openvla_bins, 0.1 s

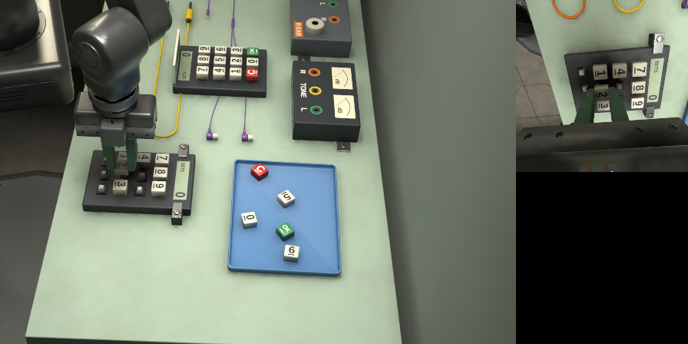R -207 -17 1212, -5 67 74, 100 4 3, 20. Camera 954, 5 -67 -74

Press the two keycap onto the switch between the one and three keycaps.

128 129 129 128 128 128 0
